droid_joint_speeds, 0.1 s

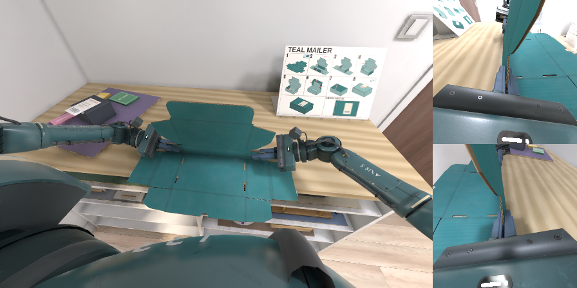R joints 59 24 -75 71 -51 52 -101, 505 44 41, -10 91 -40, 92 24 31, 2. L joints 61 75 -96 83 -1 61 -141, 436 312 41, 27 -93 -25, -93 -19 -31, 2. Torso joints 382. Base. Head 22 45. Camera 105 30 472, 66 26 -71, 37 -93 0

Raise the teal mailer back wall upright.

[0.10, 0.00, -0.02, 0.13, -0.49, 0.14, -1.01, 1.00, 0.15, -0.06, 0.10, -0.03, -0.79, 0.14, -0.75, 1.00, 0.001, 0.000, 0.000, 0.00, 0.00, 0.00]
